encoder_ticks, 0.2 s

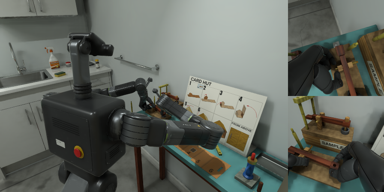R joints 70 41 -71 110 31 -70 105, 571 -94 47, 22 49 -84, 91 -41 0, 7, tips 16 31 125, 16 61 125, 7 45 63, -10 43 56, -22 42 51. L joints 78 15 -68 84 52 -94 144, 587 -3 46, 20 -61 -77, -29 -79 55, 9, tips 17 -30 107, 18 -65 108, 6 -44 74, -10 -40 66, -21 -39 59. Torso joints 210. Base. Camera -357 -504 623, 78 47 -41, 50 -87 -5
2848,2511,1238,3304,2406,1256,3248,7,16,31,125,16,61,125,7,45,63,-10,43,56,-22,42,51,2934,2220,1273,3007,2641,981,3682,9,17,-30,107,18,-65,108,6,-44,74,-10,-40,66,-21,-39,59,210,0,0,2048

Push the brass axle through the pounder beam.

2848,2510,1238,3304,2406,1255,3248,0,16,41,122,17,53,123,7,45,63,-10,43,56,-21,42,51,2935,2217,1273,3001,2641,982,3680,9,17,-30,107,18,-65,108,7,-44,74,-10,-40,66,-21,-40,59,210,0,0,2048
